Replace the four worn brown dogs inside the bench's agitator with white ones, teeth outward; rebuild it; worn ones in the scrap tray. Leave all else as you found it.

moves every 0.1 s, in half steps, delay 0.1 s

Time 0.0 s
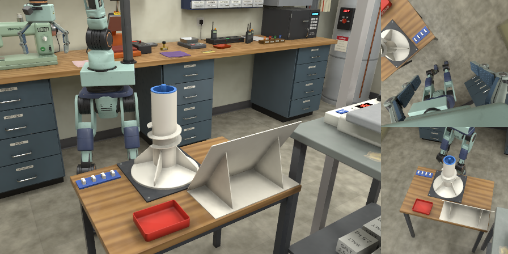C524 R360566578500600501401500485138e384478660

hold
B503500504
B511499515
B522498529
B533497543
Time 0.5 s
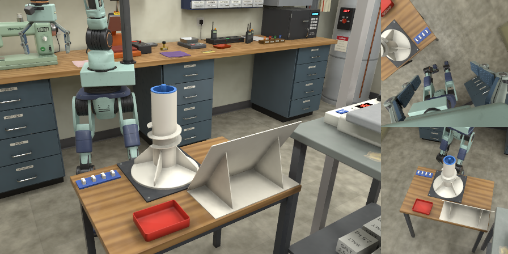C524 R363566574501600500402501482138e385478658

B543497555
B549497564
B553497569
B555497572
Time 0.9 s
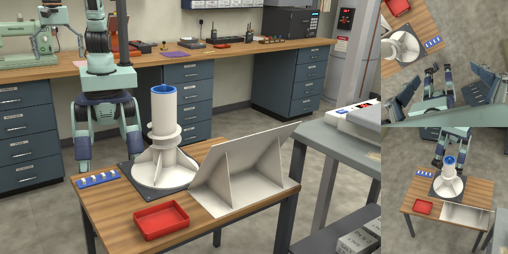C524 R385566553500600501406501465138e391478641

B554497571
B550498567
B546498562
B539498552
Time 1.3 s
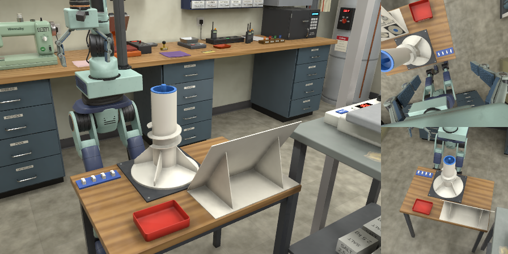C524 R415566532500600501416500446138e403478619

B529497539
B518498524
B508499511
hold
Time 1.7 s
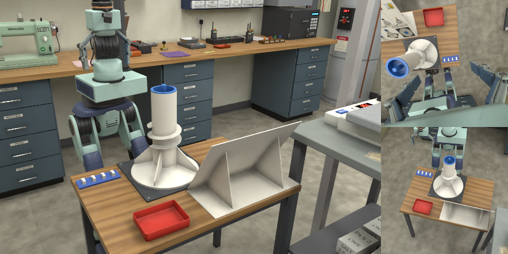C524 R432566524500600501422500438138e412478608

hold
hold
hold
hold
hold
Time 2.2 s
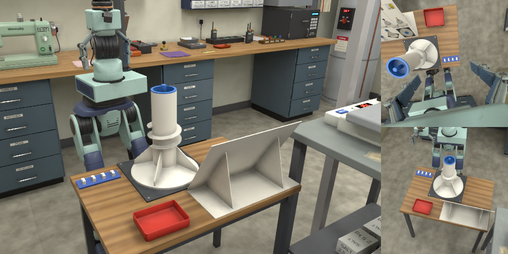C524 R432566525500600501422500438138e412478608

R512504508
R528510517
R551518531500504500500
R572526544500506500500
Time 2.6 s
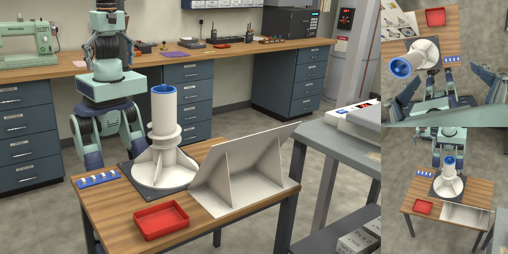C524 R436567527500600501421500438138e412478609

R586534552500506500500
R586538553500508500500
R584542552499508498500
R586546552499508498500
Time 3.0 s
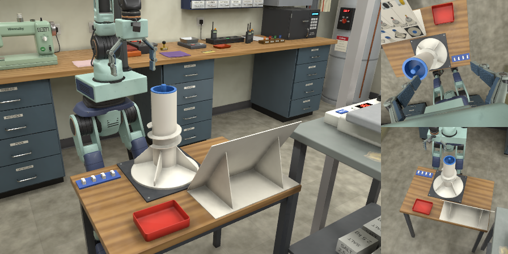C524 R454575538499600500418500443138e413478611

R583550550499506498500
R578556548501506497500
R567564542501506497500
R553566530500506500500
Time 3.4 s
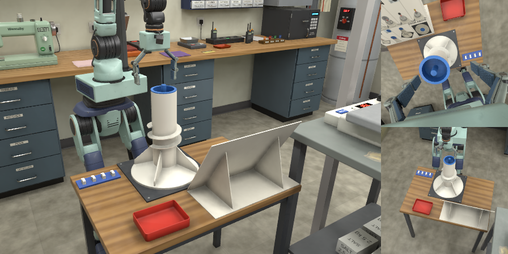C524 R471587550500600500415500448138e418478609

R532558520500504500500
R515546509
R503534503
R500526500
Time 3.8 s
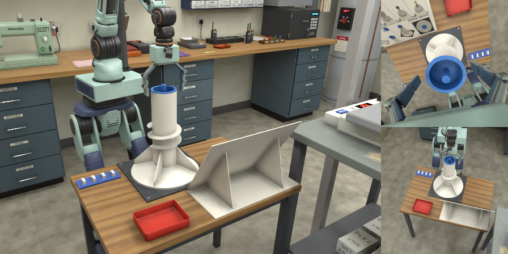C524 R477599553499600500414499450138e424480604

R500514500
hold
hold
R496500500499500498460
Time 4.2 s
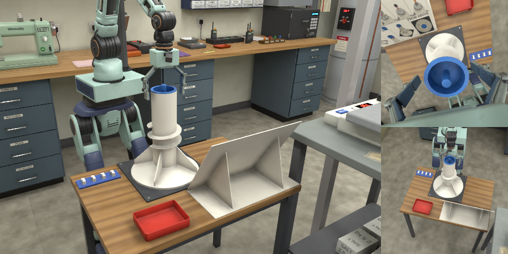C524 R477601553499600500414500450138e425481603

R492502501500500500460
R492502501500500500460
R497500499500500500460
R500498500500500500471
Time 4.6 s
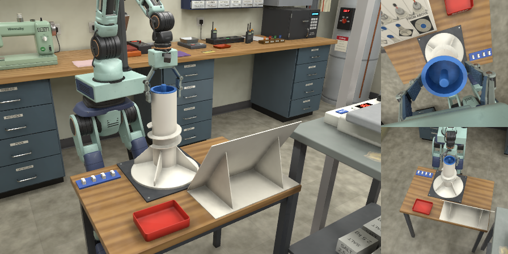C524 R476602553500600500414500449108e425480603

hold
R500500500
hold
hold
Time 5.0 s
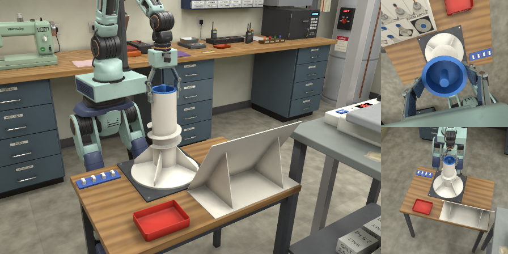C524 R476602553500600500414500449099e424480603

R500486500
R500468500
R500446500
R500432500
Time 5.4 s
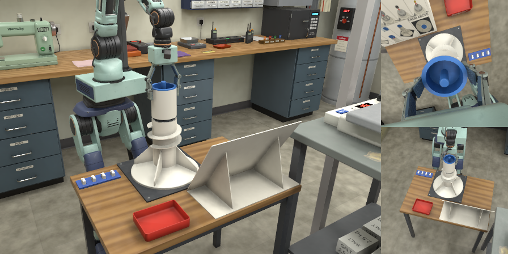C524 R476597553500600500414500449099e423480605

R500428500
R502430499
R504446500
R514464503
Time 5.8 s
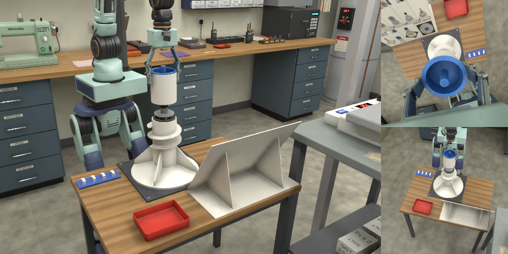C524 R476582553500600500414500449099e419478610

R541478511
R568490520
R590504526
R600516528
